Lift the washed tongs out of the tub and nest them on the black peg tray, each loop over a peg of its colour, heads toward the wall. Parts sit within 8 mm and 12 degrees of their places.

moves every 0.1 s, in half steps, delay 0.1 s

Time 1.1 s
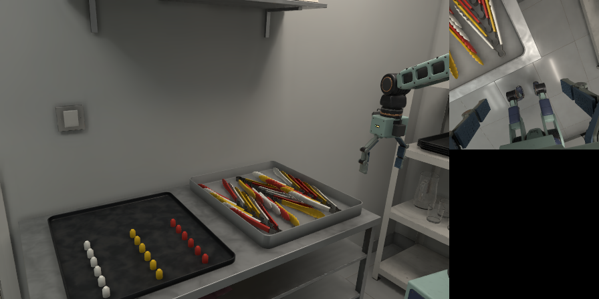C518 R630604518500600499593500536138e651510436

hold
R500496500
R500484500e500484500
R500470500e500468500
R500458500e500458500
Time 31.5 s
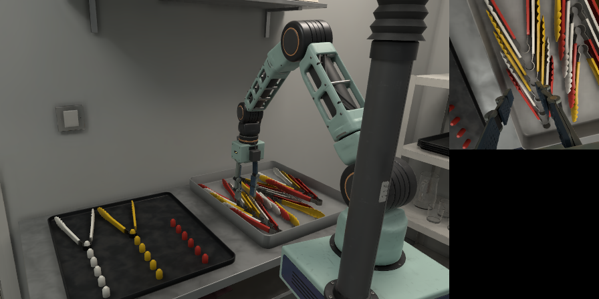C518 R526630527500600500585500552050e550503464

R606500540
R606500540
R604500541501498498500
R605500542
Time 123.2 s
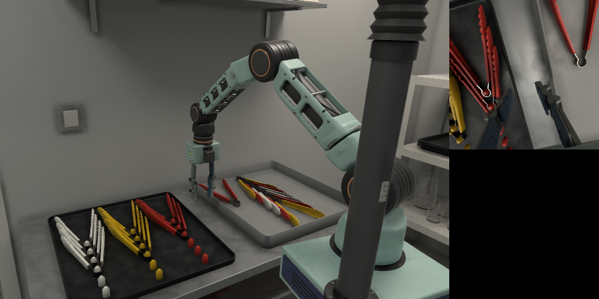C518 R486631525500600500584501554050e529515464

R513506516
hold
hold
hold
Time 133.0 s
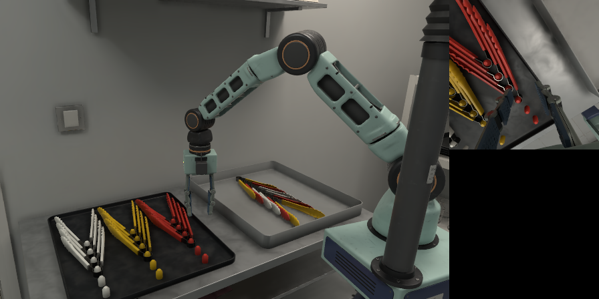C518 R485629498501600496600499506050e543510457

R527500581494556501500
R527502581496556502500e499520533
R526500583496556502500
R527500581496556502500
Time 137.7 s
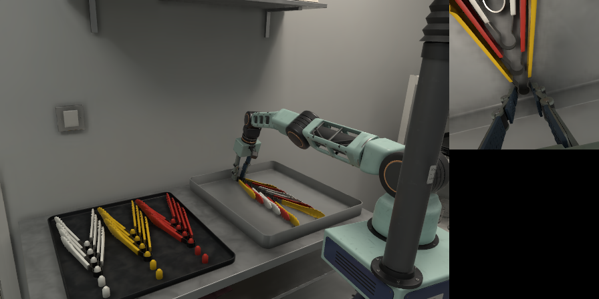C518 R519647607484595526416500446025e562568508

hold
hold
hold
hold
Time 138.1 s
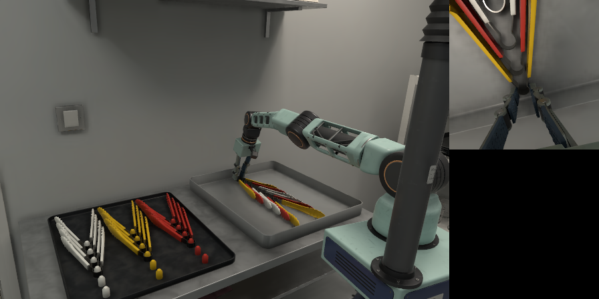C518 R519647607484595526416500446025e562568508

R500480500
R500458500
R497442495500498500500
R496440486498492499500
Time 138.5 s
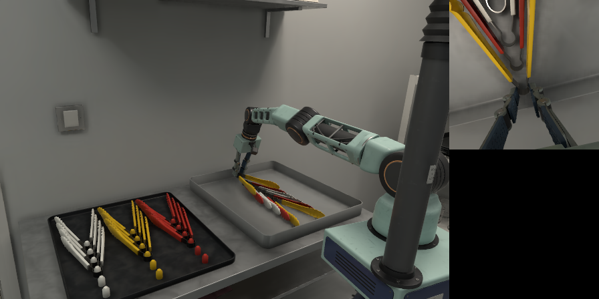C518 R519640607483595526416500446025e560562507

R483446460498476499500
R472456433500462500500e455398451
R464470414500454500500
R462486407498448499500
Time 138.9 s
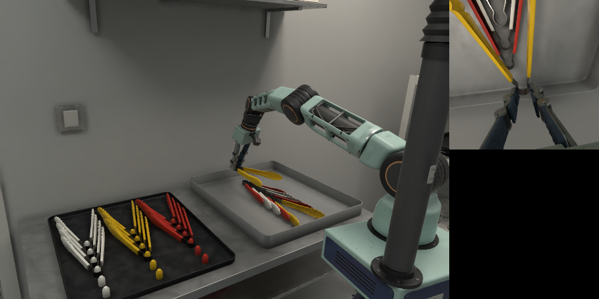C518 R513630595476595522432500426025e553542497

R462500404497446497500
R461502406498446499500
R459500405498446499500
R460500403498444499500
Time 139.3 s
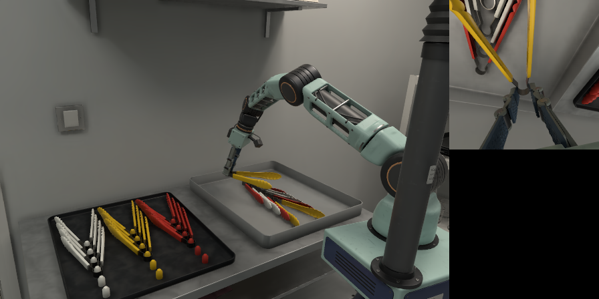C518 R505630574471595511467500406025e551530489

R460500403498444499500
R462500407498446499500
R461500406497446500500
R461500406497446500500
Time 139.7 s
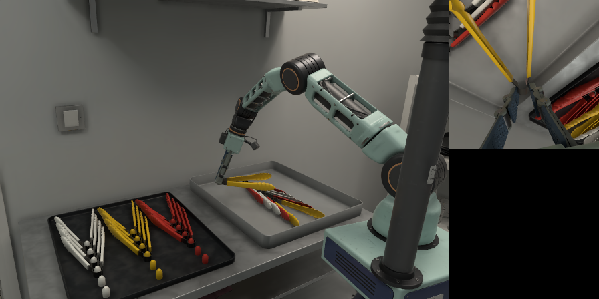C518 R496630553469595498508500400025e550523484

R461500406498444499500
R462500404498446499500
R461500406498446499500
R461500406498446499500
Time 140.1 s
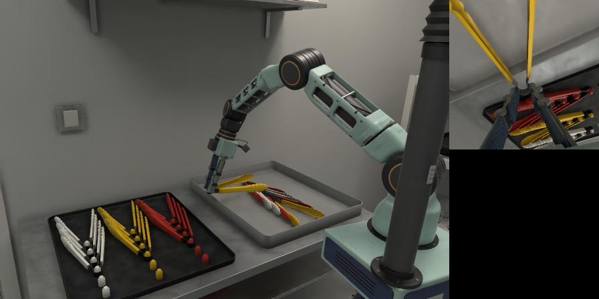C518 R488630532473595485547499412025e548520478

R459500405498446499500
R461500406500446500500
R462500404500446500500
R462500404498446499500
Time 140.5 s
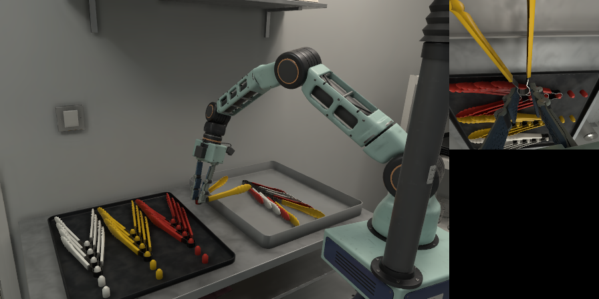C518 R479630511482595475579499439025e544519473

R461500406498446499500
R462500407500446500500
R462500404500446500500
R461498406500446500500
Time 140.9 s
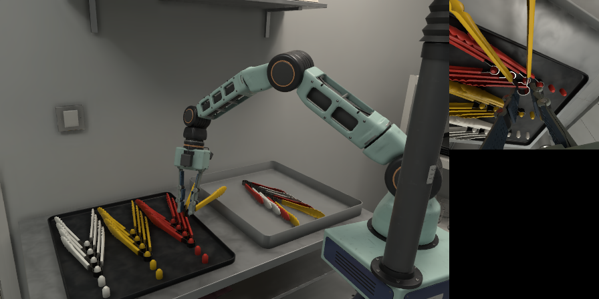C518 R471630491494595470597499476025e538521466

R460500403500446500500
R462500407500446500500
R462502407500446500500
R461506406500446500500
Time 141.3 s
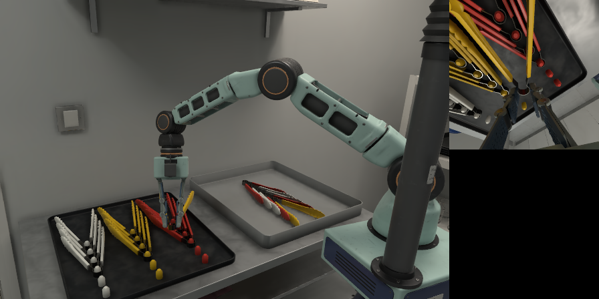C518 R462630470507595470599498517025e531526458

R464514414500452500500
R470520426500458500500
R479524450500470500500
R485524467499482502500
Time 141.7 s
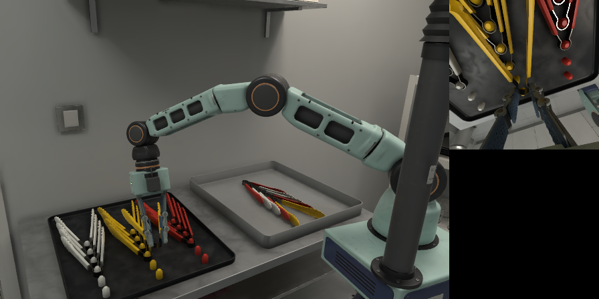C518 R456634454517595474588497547025e524535451

R493516484499492502500
hold
hold
R500500503500500500500
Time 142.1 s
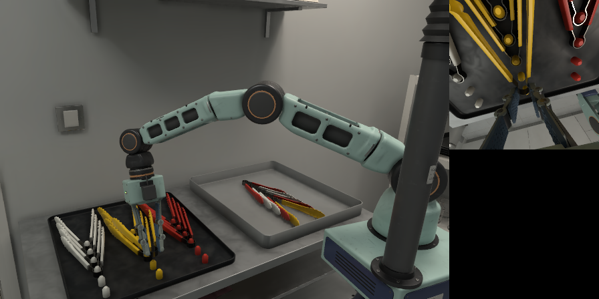C518 R455636452517595474586498551025e523537450

hold
hold
R500512500502498501500
R497528500
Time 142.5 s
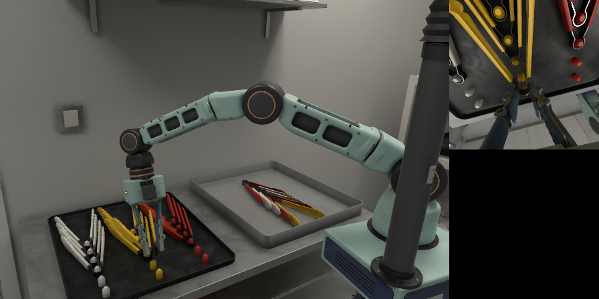C518 R455637452517595475586498551025e522537450

R497540500500498500500
R499544502
R499536502
R500528500
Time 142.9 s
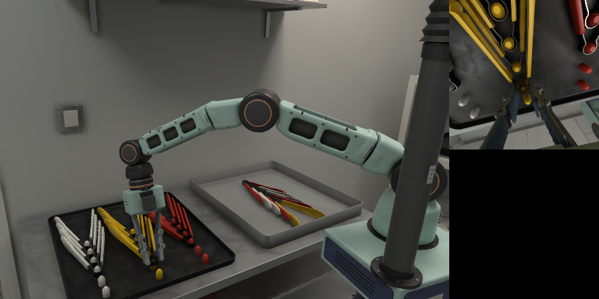C518 R455645452518595475585498552025e520543450

R500516500
hold
hold
R500504500500500500525
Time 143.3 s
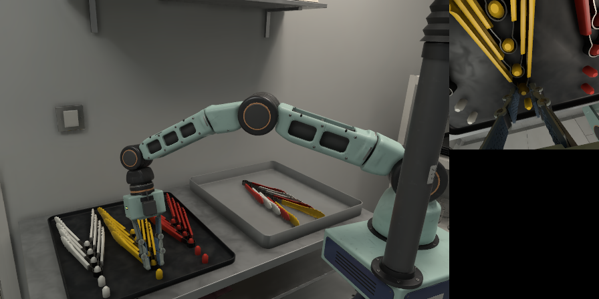C518 R455647452517595475585498552025e520544450

hold
hold
hold
R500498500
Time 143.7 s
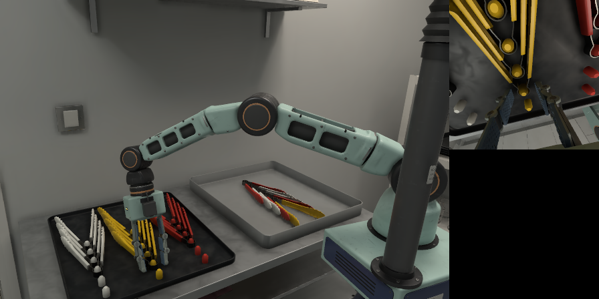C518 R455648452517595475585498552050e520544451

hold
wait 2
R500480500
R502458501
R507436511502506501500e515452494
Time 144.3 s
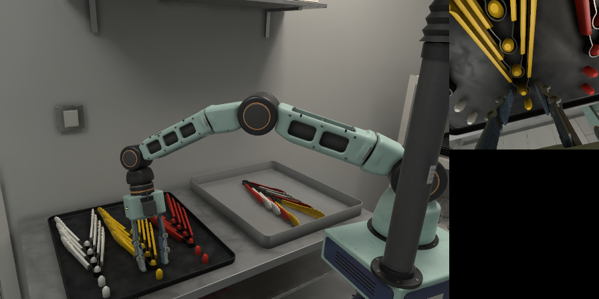C518 R455645452517595475585498552050e521541450

R513428526502516501500
R524436553500534500500
R538454580500548500500
R546476592502556501500
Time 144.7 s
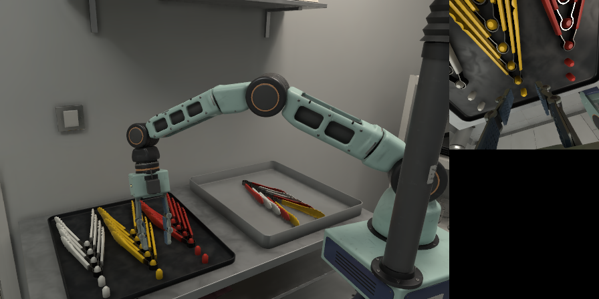C518 R459631461512596473593499536050e528528454

R546492592503558500500
R544500592501558498500
R544502595501558498500
R545500593503556500500
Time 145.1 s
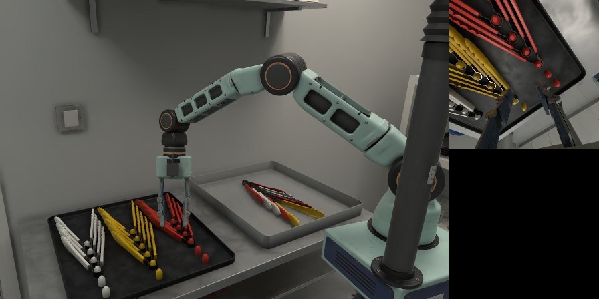C518 R468629481499596472600499493050e536520462

R546500592503556500500
R545500593503558500500
R547500595504558498500
R547500595504558498500
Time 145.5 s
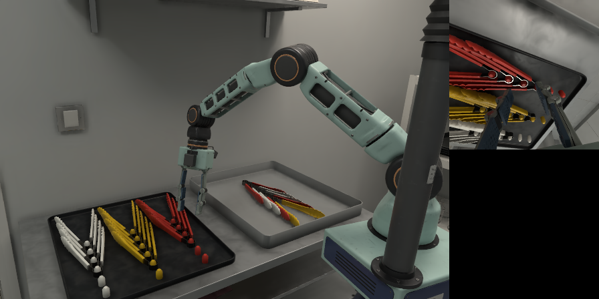C518 R478629501488596477587499451050e543516467

R545500593501558498500
R545500593501558498500
R545500593503556497500
R545500591503556497500
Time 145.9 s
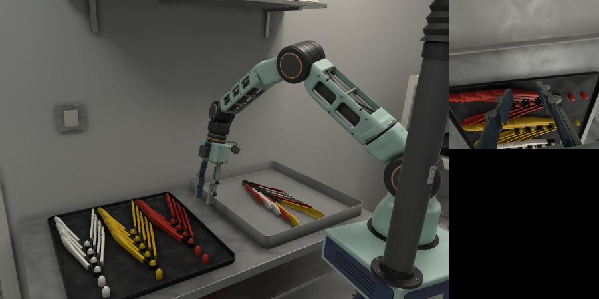C518 R488629522481597485558499419050e547516472

R545500593501558498500
R548500596501558498500
R546500592503556497500
R547500595503558497500e496524520
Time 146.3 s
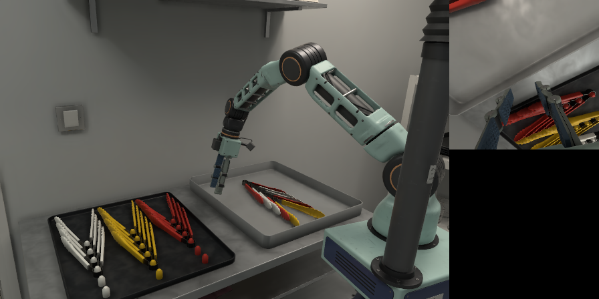C518 R498629542478597495518499402050e548519478

R545500593501558498500
R546502592500556497500
R548500593500558497500
R547500595503558497500
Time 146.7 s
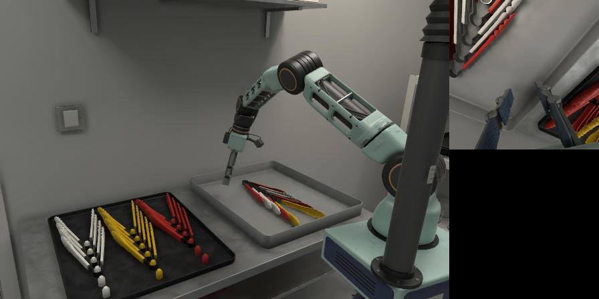C518 R508629563480598504475499403050e548526485

R546500592503556497500
R546504592500556497500
R546508592498556499500
R544514585500554500500
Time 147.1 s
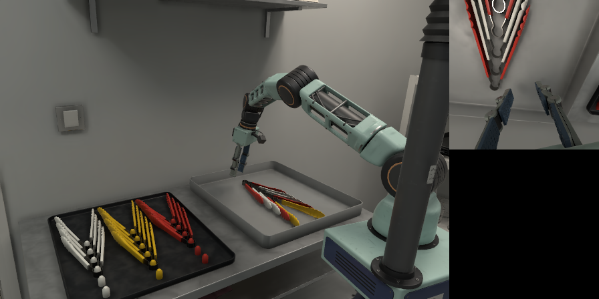C518 R519629583486598511437500422050e551539495

R537520572501546498500
R524524550501532498500
R513526531500520500500
R506516515
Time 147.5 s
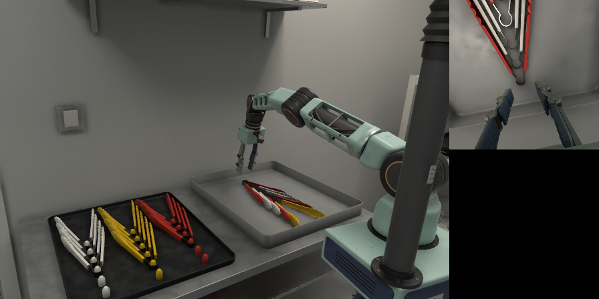C518 R525634596491599514417500444050e557554504

hold
hold
hold
hold
